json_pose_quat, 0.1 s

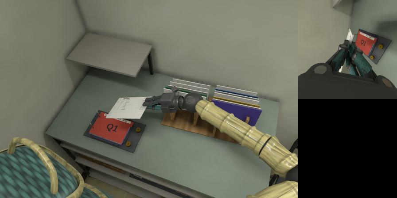R 659 62 276, -7 93 -36, -13 -37 -92, 3. Base. Camera 91 -293 1213, 51 31 -80, 39 -92 -11
{"arm": {"position": [0.659, 0.062, 0.276], "rotation": [0.562, -0.824, 0.034, 0.065], "gripper": 0.003}, "base": [0.000, 0.000, 0.000]}

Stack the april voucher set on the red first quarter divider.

{"arm": {"position": [0.634, 0.097, 0.228], "rotation": [0.619, -0.783, -0.005, 0.063], "gripper": 0.000}}
